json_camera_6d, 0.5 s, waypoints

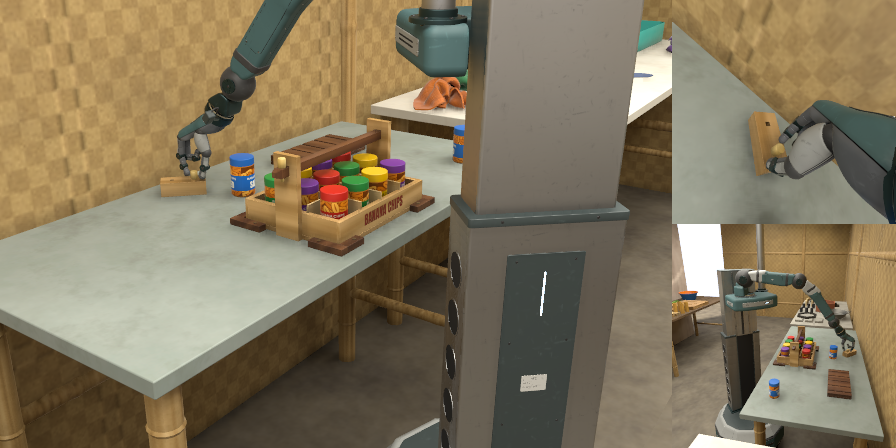R -318 -118 1708, -4 95 30, -84 -19 50, 17, tips 15 25 125, 16 69 125, 6 43 74. Base. Camera 572, -1 -93 -37
{"arm": {"position": [-0.318, -0.118, 1.708], "rotation": [-0.534, 0.235, -0.812, -0.844, -0.192, 0.500], "gripper": 0.017, "thumb": [0.015, 0.025, 0.125], "index": [0.016, 0.069, 0.125], "middle": [0.006, 0.043, 0.074]}, "base": [0.000, 0.000, 0.000]}

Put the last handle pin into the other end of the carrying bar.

{"arm": {"position": [-0.318, -0.118, 1.708], "rotation": [-0.534, 0.235, -0.812, -0.844, -0.193, 0.499], "gripper": 0.005, "thumb": [0.015, 0.034, 0.125], "index": [0.016, 0.061, 0.126], "middle": [0.006, 0.043, 0.073]}, "base": [0.000, 0.000, 0.000]}
